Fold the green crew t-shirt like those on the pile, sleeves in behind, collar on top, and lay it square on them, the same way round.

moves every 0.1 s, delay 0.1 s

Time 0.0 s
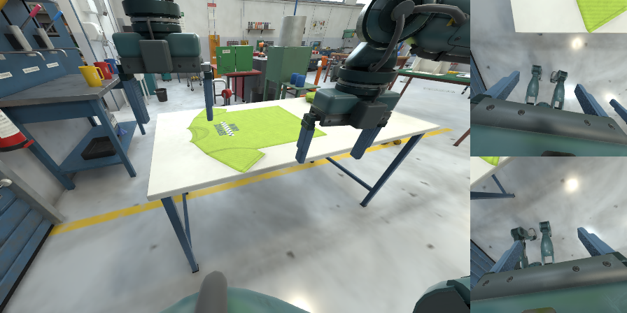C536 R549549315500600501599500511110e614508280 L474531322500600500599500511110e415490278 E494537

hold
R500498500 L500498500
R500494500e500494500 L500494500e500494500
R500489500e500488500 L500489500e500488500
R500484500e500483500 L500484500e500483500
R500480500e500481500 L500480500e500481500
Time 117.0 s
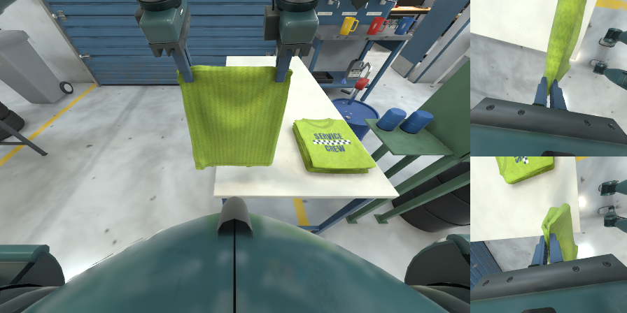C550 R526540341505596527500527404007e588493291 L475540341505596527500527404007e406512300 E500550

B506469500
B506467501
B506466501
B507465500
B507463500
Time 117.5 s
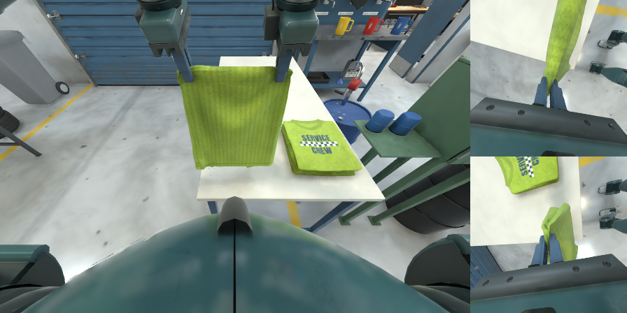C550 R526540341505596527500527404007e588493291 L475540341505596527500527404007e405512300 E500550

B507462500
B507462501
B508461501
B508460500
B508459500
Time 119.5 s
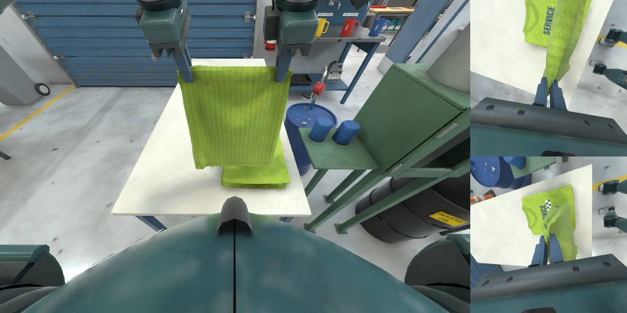C550 R526540341505596527500527404007e588493291 L475540341505596527500527404007e406512300 E500550

B504478500
B504481500
B503483500
B502486501
B502489501
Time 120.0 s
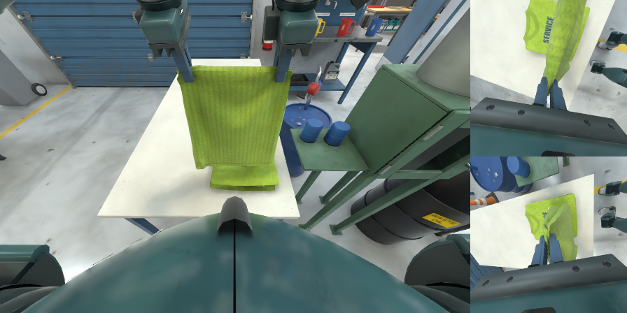C550 R526540341505596527500527404007e589493291 L475540341505596527500527404007e406512300 E500550

B502492500
B501494500
hold
hold
hold
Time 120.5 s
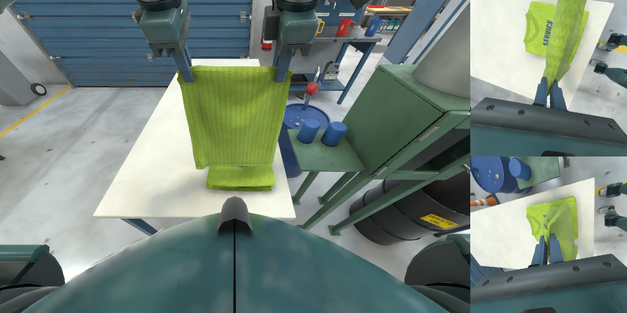C550 R526540341505596527500527404007e589493291 L475540341505596527500527404007e407512300 E500550

hold
hold
hold
hold
hold
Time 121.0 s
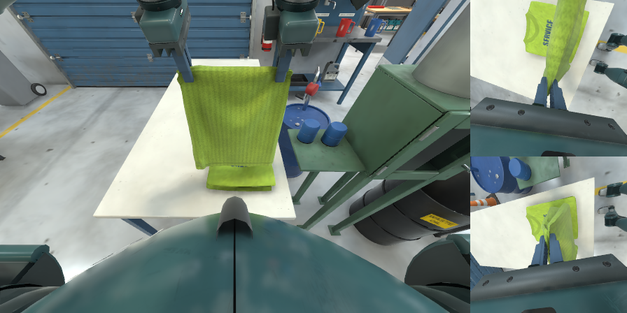C550 R526540341505596527500527404007e590493291 L475540341505596527500527404007e407512300 E500550

hold
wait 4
R501500501 L501500501
R505499505502500500500 L505499506502500500500
R509499510503500500500 L509499511503500500500
R511499513504501500500 L510499514504501500500
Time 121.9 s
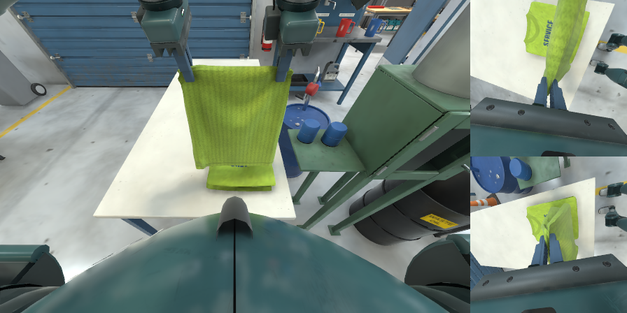C550 R527540342505596528500529404007e590493291 L476540342505596528500528404007e408511301 E500550

R510499515504501500500 L510499516504501500500
R507499516504501500500 L507499517504500500500
R505500517504500500500 L506500518504500500500
R503500518505500500500 L503500520505501500500
R501500520505500500500 L501500521505500500500
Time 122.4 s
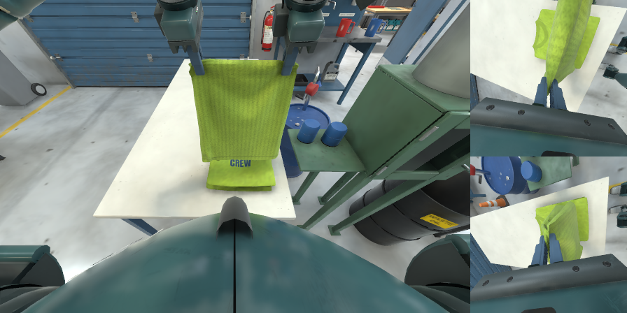C550 R532539350506594535499535406007e592495291 L481539351506594535499535406007e413512303 E500550

R500500522505500500500 L500499522505500499500
R500500523505500500500 L500500524506500499500
R500501526506499500500 L500501526506500500500
R500501527506499500500 L500501527505500500500e507500503
R500501528505500500500 L501500528505500500500
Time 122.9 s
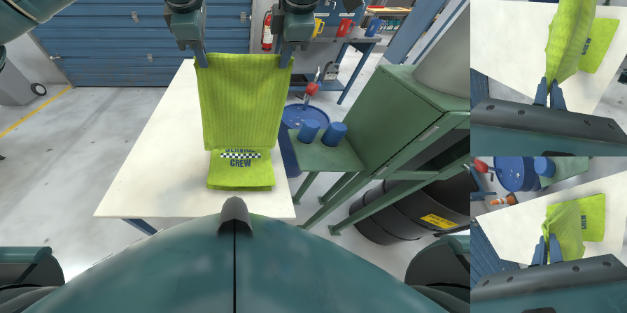C550 R532540362506590543498543410007e589497294 L481540363506590543498543410007e416513305 E500550

R500501528505500499500 L500500529506500500500
R500501529505500499500 L500501529506500500500
R500501530506500500500e489503507 L500501530506499500500
R500501530506500500500 L501501529505499500500
R501501529506500500500 L501502529505500499500
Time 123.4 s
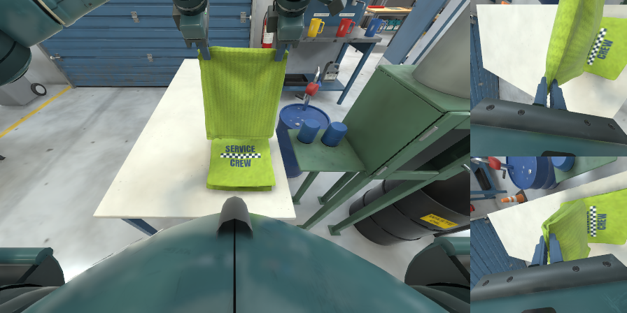C550 R532540378506586551499551414007e584499299 L481540379506586551499552414007e421514307 E500550

R500502528505499500500 L501502528506500499500
R500502528505499500500 L500501528506500500500
R500502527506500500500 L501501527505500500500
R501501526506500500500 L500501526506500500500
R500502525506500500500 L500502524506500500500
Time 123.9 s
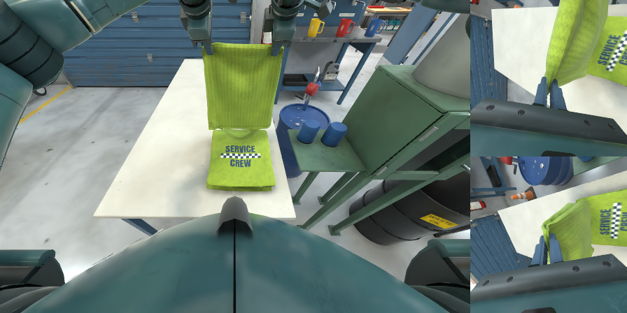C550 R533542393506581559499559419007e577504303 L482542394506581558499559419007e429517310 E500550

R499502523506500500500 L500502522506500500500
R500502520506500500500 L501502520505500499500
R501502518505500500500 L501502518505500500500e510500501
R501503516504500500500 L500502516505500500500e509500502
R500503515504500500500 L500503515504500500500
